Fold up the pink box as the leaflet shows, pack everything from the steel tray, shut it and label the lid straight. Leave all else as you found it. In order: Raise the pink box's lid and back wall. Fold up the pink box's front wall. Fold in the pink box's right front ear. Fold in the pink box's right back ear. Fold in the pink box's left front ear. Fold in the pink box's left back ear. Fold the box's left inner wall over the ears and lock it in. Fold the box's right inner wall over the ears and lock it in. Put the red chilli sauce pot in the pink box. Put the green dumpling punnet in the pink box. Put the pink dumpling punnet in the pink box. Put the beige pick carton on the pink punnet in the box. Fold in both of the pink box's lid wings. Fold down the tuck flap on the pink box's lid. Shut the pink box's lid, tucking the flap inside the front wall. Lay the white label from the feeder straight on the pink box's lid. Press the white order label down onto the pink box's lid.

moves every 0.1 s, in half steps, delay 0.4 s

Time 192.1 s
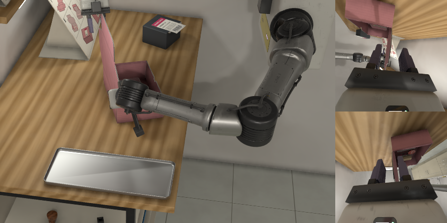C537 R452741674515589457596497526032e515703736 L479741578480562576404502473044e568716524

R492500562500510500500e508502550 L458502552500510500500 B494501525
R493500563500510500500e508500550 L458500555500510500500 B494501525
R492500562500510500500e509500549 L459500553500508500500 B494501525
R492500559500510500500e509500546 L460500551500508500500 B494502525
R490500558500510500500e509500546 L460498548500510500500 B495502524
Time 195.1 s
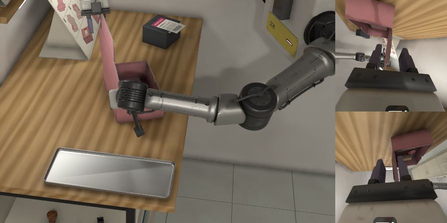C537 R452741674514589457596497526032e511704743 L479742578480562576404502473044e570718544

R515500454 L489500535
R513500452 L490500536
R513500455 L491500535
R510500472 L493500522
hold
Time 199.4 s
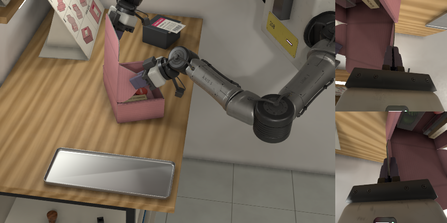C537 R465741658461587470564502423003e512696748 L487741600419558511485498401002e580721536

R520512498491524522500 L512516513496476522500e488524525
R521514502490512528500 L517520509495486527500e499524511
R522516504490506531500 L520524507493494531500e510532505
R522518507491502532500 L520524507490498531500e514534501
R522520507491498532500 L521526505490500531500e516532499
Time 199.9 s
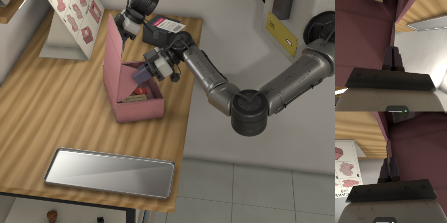C537 R468742655445583487521499402003e510695741 L487742606419551472533501406002e568728550

R522522507491496532500 L520528504489502532500e516530499
R520522507494494532500 L517528501487506531500e519526494
R515520508500488530500 L514526498483512526500e520518487
R511514506502488520500 L510518496488510516500e516510488
R506508503 L504510499
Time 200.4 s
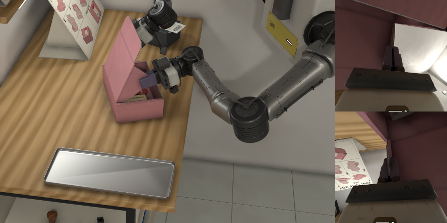C537 R474745657424562484517495402003e511700744 L492748608409524465537505407002e570736551

R500502500500500500500 L500504500500500500500
R500502500
hold
R500502500501500499540
R500502500501500499540
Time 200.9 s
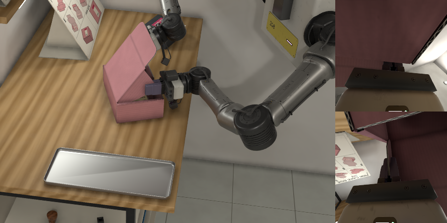C537 R477749658413543477525498403003e512706747 L495753608405502470530503405002e574740549

R500502500500500497540
R500502500500500497540
R500502500501500499540
R500500500500500500540
R499498501500500500532
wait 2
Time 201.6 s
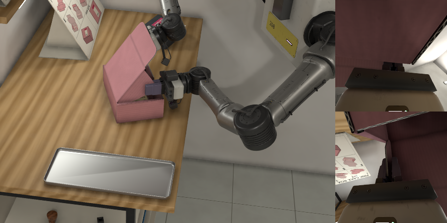C537 R477750658413544477524498403013e512706747 L495753608405501470530503405002e574740549

R500500500
hold
hold
R501500501
R521488514
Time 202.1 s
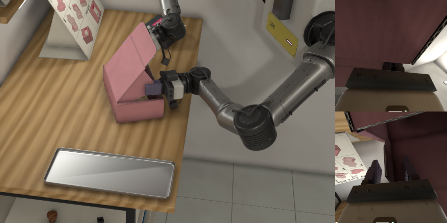C537 R477749658413544477524498403054e512706747 L495753608405501470530503405002e574740549

R550470531503498500500e509478530
R552454533518484499500e514454539 Le500500500
R534446526541466498500e518432540
R512444513557454497500e520418533
R500446506562450497500e520412522
R494448505562448497500e523412517
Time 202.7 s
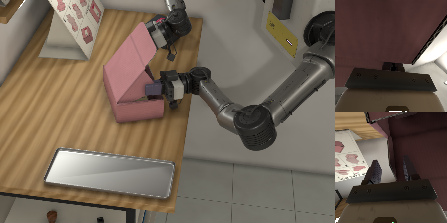C537 R484745662414545477526500403054e513704750 L495753608405501470530503405002e574740549

R493448507562448497500
R494446508562448497500
R494448505565448497500
R494448505565448497500
R493450507564448496500
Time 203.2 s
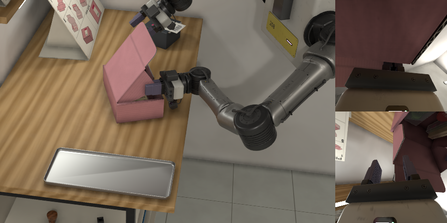C537 R486731665427561470562542434054e518684757 L495753608405501470530503405002e574740549

R489460485557452486500
R486474456551460473500
R484492426539472462500
R484510409525486456500e469500377
R488522398513496455500e468520370
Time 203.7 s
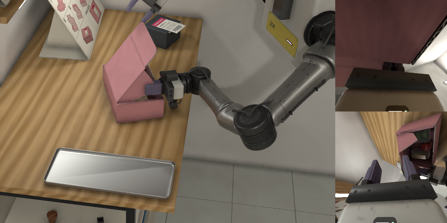C537 R484718666442579479581559500054e524665755 L495753608405501470530503405002e574740549

R489528399511502455500e471536367
R492516432507502466500 L501502499499500499500
R497506470
hold
hold
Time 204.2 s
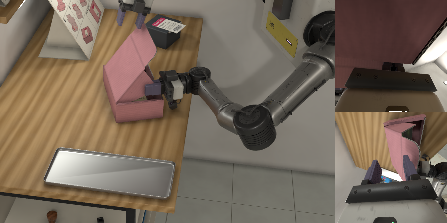C537 R480718645478597494594523527054e518661728 L495753608405502470530503405002e574740549

R499500501
R499500501500500500500
R504504502
R515512505
R527522508
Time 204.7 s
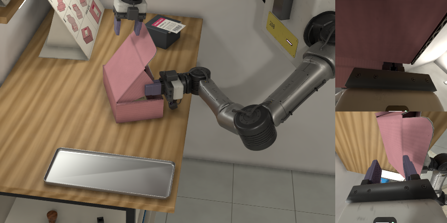C537 R479720639488599497596512527054e515665715 L495753608405502470530502405002e574740549

R531528510
R529530508
R524534508
R522540507
R520546507e496510501
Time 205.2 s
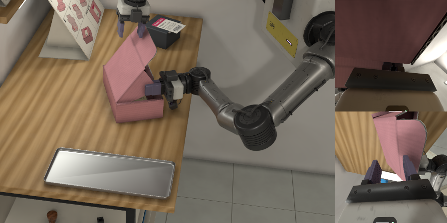C537 R482723640488599497596512527054e515666717 L495753608405502470530502405002e574740549

R515546505
R507546502
R500548500
R492548500
R486544497
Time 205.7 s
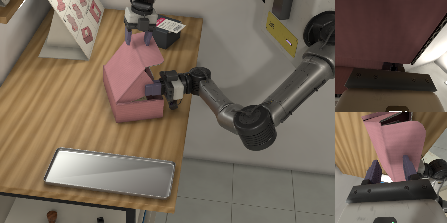C537 R487731641488599497596512526053e514668720 L495753608404501471530502404002e575740549

R486540497500500503500
R489532497498500504500
R493520498
hold
hold
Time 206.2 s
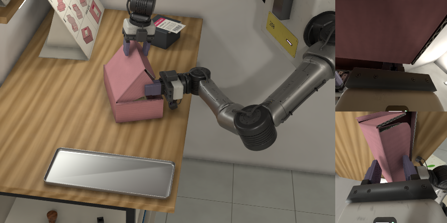C537 R486741641489599497596512527054e512673718 L495753608404502471529503404002e575740549

hold
L501500501501500501512
hold
hold
hold
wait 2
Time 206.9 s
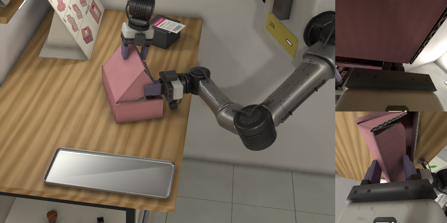C537 R485743640487599496595514527055e512675718 L495753608405502470530502405002e574740549

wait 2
L512500508
L543498518
L570500520504500496500e515512492
L572500505519502482500e524502478
R501510499500500503500 L549502482534502469500e533494465
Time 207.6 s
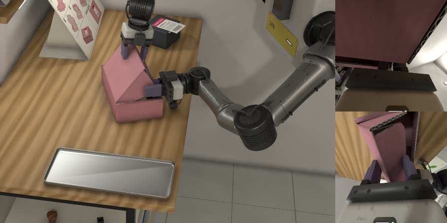C537 R484743641487599496595514527055e512675718 L495753608405502470530503405014e575740549

R503518500497500514500e503490503 L524502464544502460500e539486456
R510526502493500522500 L512504459549502455500e540478452
R514530503492500527500 L510504458550504454500e542470451
R514530503492500527500 L510504461552504456500e543466452
R511530503492500524500 L510502461550504457500e543464455
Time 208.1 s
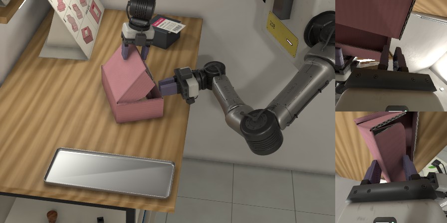C537 R485744641486599496595515527055e512674718 L508753609405517472530511405014e579741545

R511530503492500524500 L510500461550504454500
R511532503495500524500 L512500462550504454500
R511532503493500522500 L512498462550502454500
R508532503495500521500e489532502 L513498464550504454500
R507528502495500518500e485544508 L513496464550504454500
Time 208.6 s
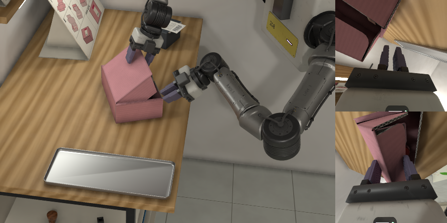C537 R488750641464593490589537526055e513671719 L511754599421561493537539416014e590734533

R504518502 L513494464550504454500
L514492465552504456500
R500504500500500500500 L514492465553504454500
L513492469544504460500
L506494483527502476500
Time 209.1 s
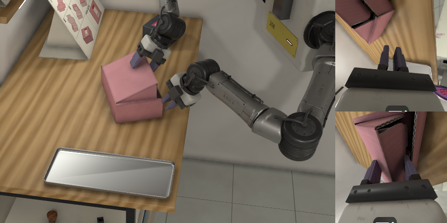C537 R490757642446583485579556523056e511677719 L514753589452583529555554436014e599727525

hold
hold
hold
hold
hold
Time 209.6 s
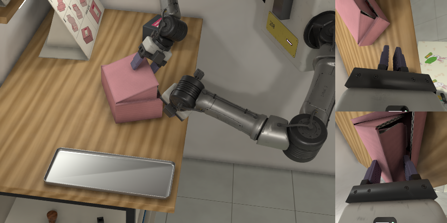C537 R491758642445582484579558523056e511678719 L517751581482577562572553455014e601728525

L500502500
hold
L503502500
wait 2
R501502501504498483505
R503502503509498468504
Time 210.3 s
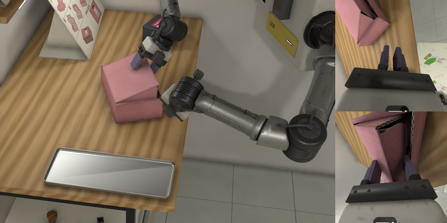C537 R491758642445582484579558523056e511678719 L517751581482577562573553456014e601728525

R504502502512498462500
R506506503512500462500
R508506503512500462500
R511508503513500461500 L500500500
R511510503513500461500
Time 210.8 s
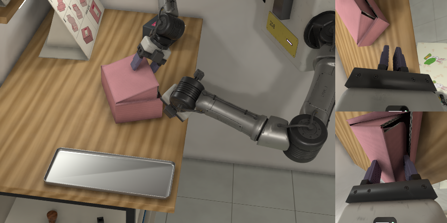C537 R491758642451586485582551524056e511678720 L517751581482577562573553456014e601728525

R511512503512500462500
R515516505510500466500
R520522507508500473500e496520490
R515518505505500485500e497514494
R507504502e500502500
